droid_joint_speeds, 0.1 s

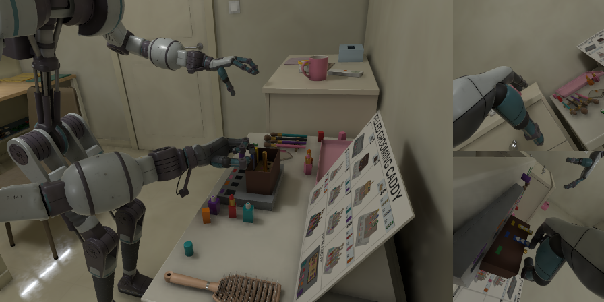R joints 31 37 -52 109 -76 -17 23, 662 -23 125, 100 -1 0, 1 99 10, 12, tips 24 36 133, 26 82 136, 9 55 93. L joints -38 52 32 126 -23 -7 80, 490 498 206, 67 -6 -74, -74 7 -67, 119, tips 22 14 152, 30 -130 154, 6 -130 154. Torso joints 517. Base. Camera 864 -794 528, -31 84 -44, 95 31 -7

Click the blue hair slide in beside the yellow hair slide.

[-0.09, 0.13, -0.06, 0.26, 0.19, -0.15, -0.22, 0.91, 0.000, 0.000, 0.000, 0.000, -0.010, -0.003, 0.000, 0.000, 0.000, -0.02, -0.02, 0.01, 0.01, -0.01, 0.01, 0.00, 0.00, 0.000, 0.000, 0.000, 0.000, 0.000, 0.000, 0.000, 0.000, 0.000, 0.001, 0.000, 0.000, 0.00]
